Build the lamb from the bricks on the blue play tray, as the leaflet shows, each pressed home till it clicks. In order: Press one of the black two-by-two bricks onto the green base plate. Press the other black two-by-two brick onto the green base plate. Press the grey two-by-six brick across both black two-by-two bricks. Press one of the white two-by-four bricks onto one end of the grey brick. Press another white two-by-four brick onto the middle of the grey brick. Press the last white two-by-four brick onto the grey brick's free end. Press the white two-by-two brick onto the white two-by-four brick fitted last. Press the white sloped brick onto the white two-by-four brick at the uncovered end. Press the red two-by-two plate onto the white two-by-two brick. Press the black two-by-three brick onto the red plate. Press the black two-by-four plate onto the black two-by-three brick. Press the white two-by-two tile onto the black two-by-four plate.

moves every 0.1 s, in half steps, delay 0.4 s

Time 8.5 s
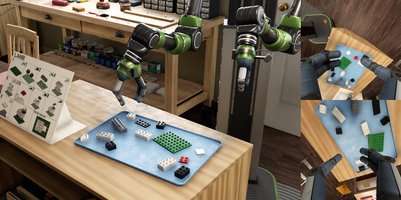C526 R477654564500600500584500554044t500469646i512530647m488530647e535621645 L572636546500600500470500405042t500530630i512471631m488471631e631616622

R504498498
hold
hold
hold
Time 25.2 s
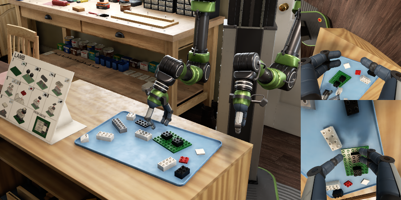C526 R495690592504600501582496556041t500471645i512529646m488529646e549667669 L572675546500600500470500405042t500530630i512471631m488471631e631656621

R396524556498516505500
R429526540497512504500
R464518522499508503500
hold
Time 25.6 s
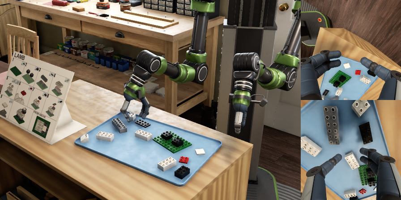C526 R474690602502600501587497549044t500469645i512530647m488530647e544667667 L572675546500600500470500405042t500530630i512471631m488471631e631656621

hold
hold
hold
R503516501
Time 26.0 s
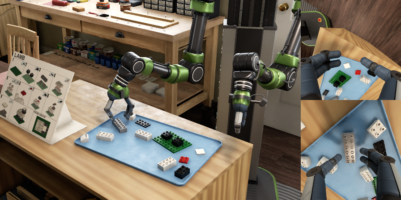C526 R462694608501600500590499543044t500469645i512530647m488530647e541666666 L572675547500600500470500405042t500530630i512471631m488471631e631656621

R503532501501502502500t500504500i500495500m500496500
R503540501t500505500m500495500
R503534501t500505500i500494500m500495500
R503522501t500505500i500495500m500495500
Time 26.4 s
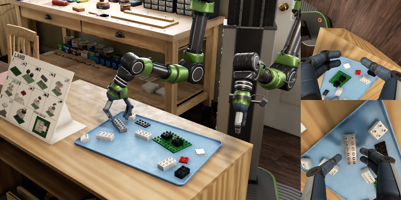C526 R462695608501600500590499543044t500469645i512530647m488530647e542667667 L572675546500600500470500405042t500530630i512471631m488471631e631656621

R503512501t500503499i500497499m500497499
Rt500511497i500491498m500491498
R501500502t500505499i500496499m500496499
R501492502t500514496i500488497m500489497
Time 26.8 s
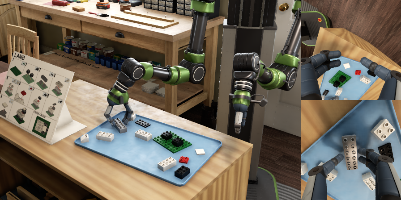C526 R462701608500600501591500542031t500475645i512523647m488524647e543667668 L572675546500600500470500405042t500530630i512471631m488471631e631656621

R503480501t500523491i500481494m500482494
R510462497498498501500t500525489i500479492m500480493
R524446490t500525489i500478492m500479493
R560438468500494500500m500479492
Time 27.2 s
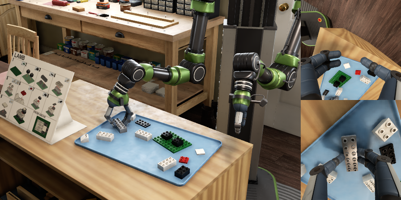C526 R462701608500600501591500542027t500478645i512521646m488522646e543667668 L572675546500600500470500405042t500530630i512471631m488471631e631656621

R598440445502490499500
R629452427503486496500
R643466419503486496500
R648480416503484496500
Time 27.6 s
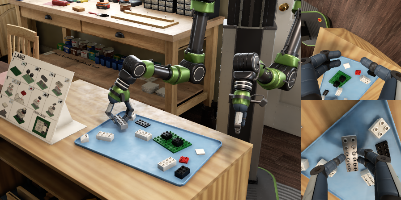C526 R467693605500600500590500544025t500479644i512521646m488521646e543667667 L572675547500600500470500405042t500530630i512471631m488471631e631656621

R650492415503484496500
R649502414502482495500
R644512416502482495500
R615522434500484496500
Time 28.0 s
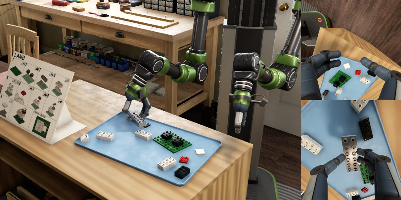C526 R490688592501600502586498551025t500479644i512521646m488521646e547667666 L572675546500600500470500405042t500530630i512471631m488471631e631656621

R581526457500488496500
R543522479
R519510492499496498500
hold
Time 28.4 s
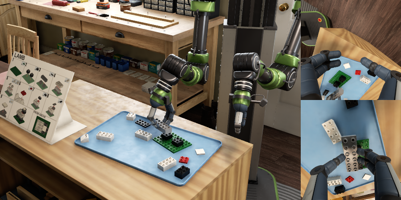C526 R512690579502600503580496559025t500479644i512521646m488521646e549667664 L572675546500600500470500405042t500530630i512471631m488471631e631656621

hold
hold
R504504503498500501500
R505506504497500504500
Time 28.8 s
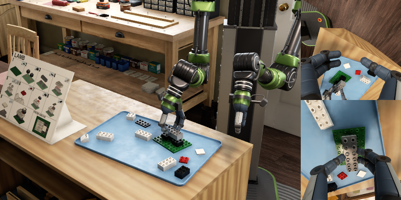C526 R515692577503600503579495561025t500479644i512521646m488521646e550667664 L572675547500600500470500405042t500530630i512471631m488471631e631656621

R505508504
R504508503
R503508501
R503510501
R502512504
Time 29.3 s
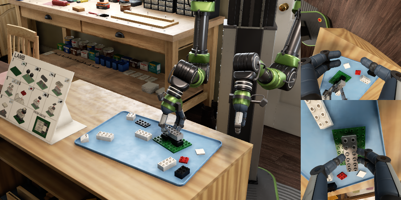C526 R516693577503600503579496562025t500479644i512521646m488521646e550667665 L572675546500600500470500405042t500530630i512471631m488471631e631656621

R503516505
R504522507
R504528507
R505534509
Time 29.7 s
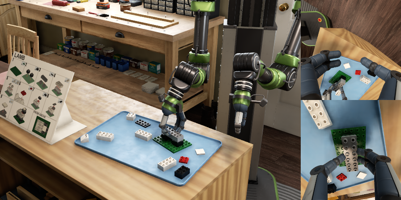C526 R516695577502600502579497562025t500479644i512521646m488521646e550667666 L572675546500600500470500405042t500530630i512471631m488471631e631656621

R504538512
hold
hold
R503534510
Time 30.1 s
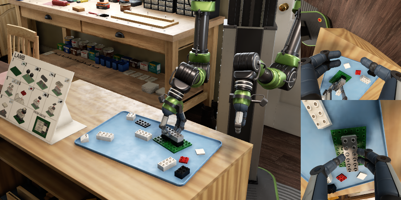C526 R516696577501600501579498562025t500479644i512521646m488521646e551667667 L572675547500600500470500405042t500530630i512471631m488471631e631656621

hold
hold
R503516505502500499500t500513496i500490498m500490498
R501502502500500500500t500501500i500499500m500500501
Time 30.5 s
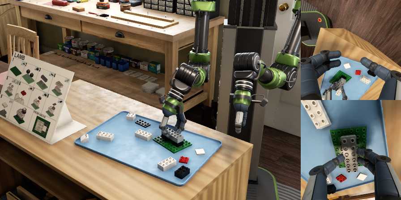C526 R516696578501600500579499562025t500478644i512520645m488520645e551667667 L573675547500600500470500405042t500530630i512471631m488471631e631656621

R501500502t500499500i500501500m500501500
R501496502t500498500i500502500m500502500
R503476501t500497500i500503500m500503500
R502454499498508501500
R500448487492538502500t500498500m500502500
R497458472487572500500t500497500i500505500m500504500
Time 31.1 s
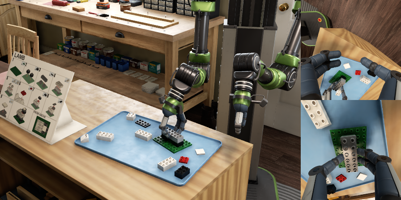C526 R516696577501600501579499562029t500476644i512522646m488522645e551667667 L572676546500600500470500405042t500530630i512471631m488471631e631656621

R495474462477596499500t500497501m500505501
R493488456471606497500t500497501i500505501
R491498457467608493500m500503501
R488504456463608490500
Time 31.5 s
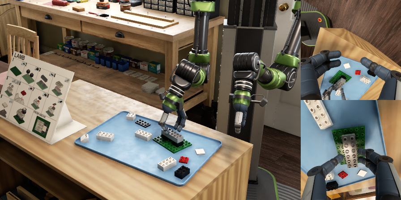C526 R516690576501600498585500553034t500473644i512524646m488524645e550667663 L572675547500600500470500405042t500530630i512471631m488471631e631656621

R489510458458608486500
R489512458456606481500t500499501m500501500
R489514458454604477500
R489514458453600471500
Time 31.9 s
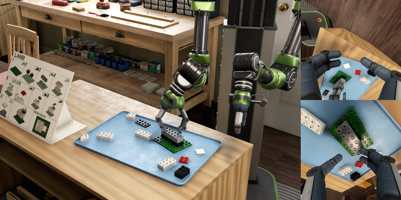C526 R514689568498598480599500488042t500470645i512529647m488529646e549666656 L572675546500600500470500405042t500530630i512471631m488471631e631656621

R489514458454600465500
R488514461456598460500
R491512462458596455500
R491510462459596449500
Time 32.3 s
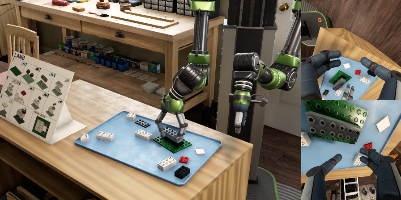C526 R513691561492592461579482441043t500469646i512530647m488530647e548664652 L572675546500600500470500405042t500530630i512471631m488471631e631656621

R494506463464596445500
R493502465471594441500
R495498466479594439500
R496494468487594434500
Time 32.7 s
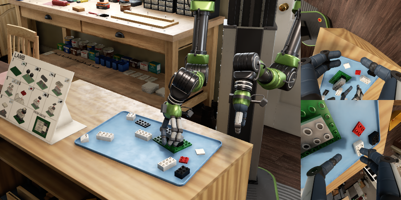C526 R511693553485582445530451418044t500469646i512530647m488530647e546664649 L572675546500600500470500405042t500530630i512471631m488471631e631656621

R498488471496594434500
R499484473503594433500
R499482478511594435500
R501480477517594439500
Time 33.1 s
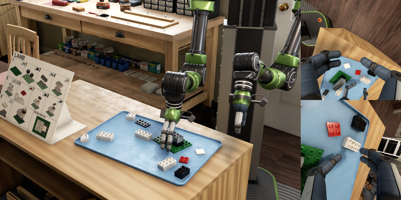C526 R509693546480579442459440432044t500469646i512530647m488530647e542662645 L572675546500600500470500405042t500530630i512471631m488471631e631656621

R500478479523596442500
R501478481528598446500
R502478483529602453500
R502480483530604459500
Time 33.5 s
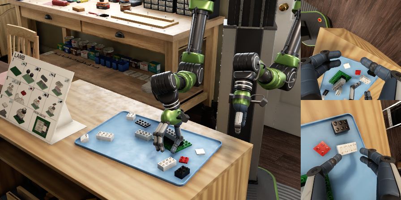C526 R509692542483587454416462461044t500469646i512530647m488530647e536658637 L572675546500600500470500405042t500530630i512471631m488471631e631656621

R503484485529606464500
R502486487528604472500
R502492492524594478500
R503498494519578485500
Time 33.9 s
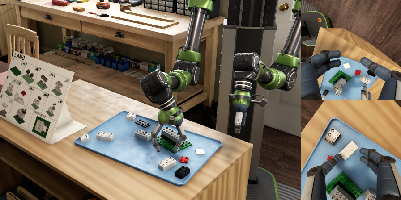C526 R509689539490597476401493512044t500469646i512530647m488530647e532653630 L572675546500600500470500405042t500530630i512471631m488471631e631656621

R504516498511552492500
R503532501
R502540504
R503536501
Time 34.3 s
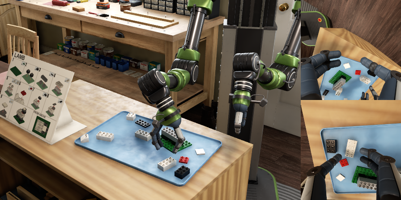C526 R509687537498600496423501564044t500469646i512530647m488530647e531651627 L572675546500600500470500405042t500530630i512471631m488471631e631656621

R503524501
hold
hold
hold
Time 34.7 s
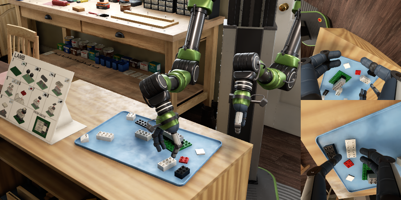C526 R509693537501600500435500576044t500469646i512530647m488530647e532652629 L572675546500600500470500405042t500530630i512471631m488471631e631656621

hold
R501514502501500502500
R500530504501502502500t500505500i500496500m500496500
R500540504t500506500i500495500m500495500
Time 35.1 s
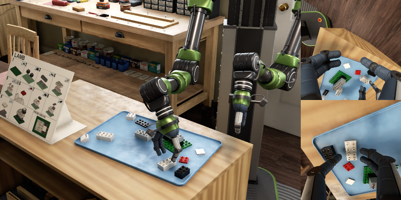C526 R509694537501600500435501576044t500469646i512530647m488530647e532653629 L572675546500600500470500405042t500530630i512471631m488471631e631656621

R502536504t500506500i500495500
R501524502t500505500i500495500m500495500
Rt500504499i500498500m500498500
Rt500510497i500492498m500493498
Rt500501500i500495500m500495500
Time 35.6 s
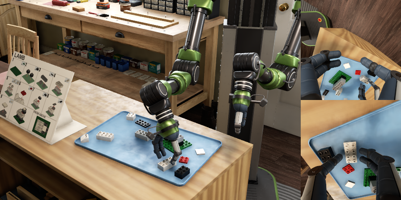C526 R509699537500600500435500576036t500473646i512526647m488527646e533653629 L572675546500600500470500405042t500530630i512471631m488471631e631656621

R503492501t500502500i500498500m500498500
R504482503t500511496i500491497m500492498
R503466505t500522490i500484494m500485494
R507450512t500527487i500480492m500480492
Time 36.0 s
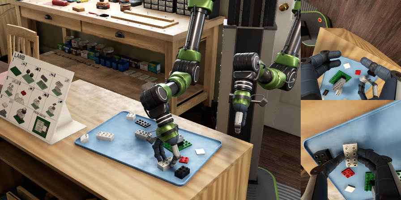C526 R509702537500600500435500576028t500478645i512523646m488523646e533653630 L572675546500600500470500405042t500530630i512471631m488471631e631656621

R515438542501500502500i500479492
R528434574501502502500t500524489m500479492
R539442602504504503500i500478492
R545454619
